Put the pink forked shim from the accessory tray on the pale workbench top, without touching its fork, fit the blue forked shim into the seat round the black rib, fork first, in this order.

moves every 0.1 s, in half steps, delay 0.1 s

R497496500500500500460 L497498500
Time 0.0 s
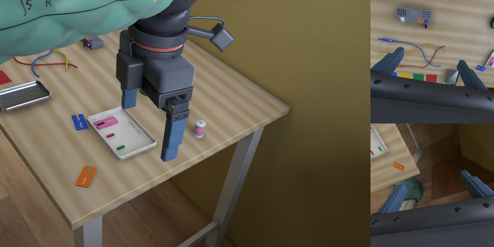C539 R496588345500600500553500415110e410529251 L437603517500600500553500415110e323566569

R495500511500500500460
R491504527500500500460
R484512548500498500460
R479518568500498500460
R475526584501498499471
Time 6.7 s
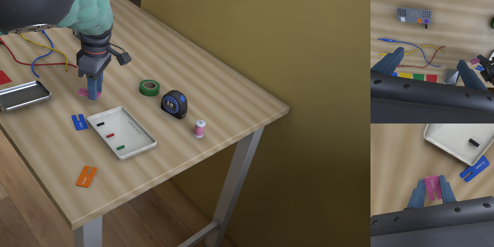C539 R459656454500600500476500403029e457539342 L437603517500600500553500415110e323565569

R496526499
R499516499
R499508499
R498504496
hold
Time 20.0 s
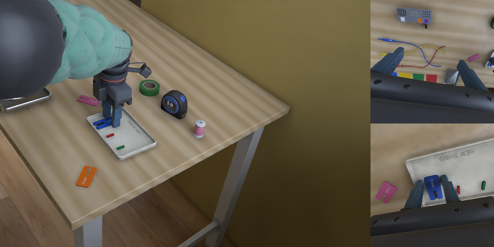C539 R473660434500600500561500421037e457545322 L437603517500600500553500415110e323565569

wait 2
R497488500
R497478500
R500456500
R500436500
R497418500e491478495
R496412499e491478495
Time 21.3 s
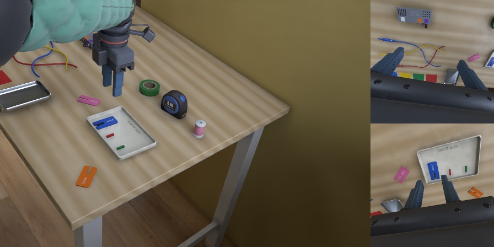C539 R473634434500600500561500421037e452535316 L437603517500600500553500415110e323566569

R497492500e506506514
Re507508518
hold
hold
hold
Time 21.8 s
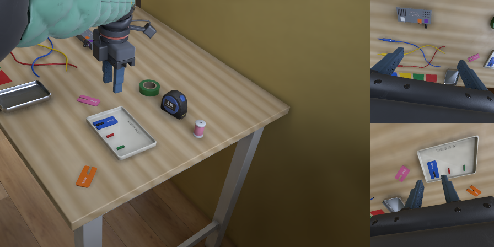C539 R473633434500600500561500421037e452534316 L437603517500600500553500415110e323565569

hold
hold
hold
hold
hold
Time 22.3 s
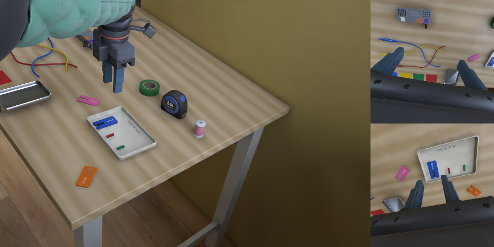C539 R473633434500600500561500421037e452534316 L437603517500600500553500415110e323565569

done
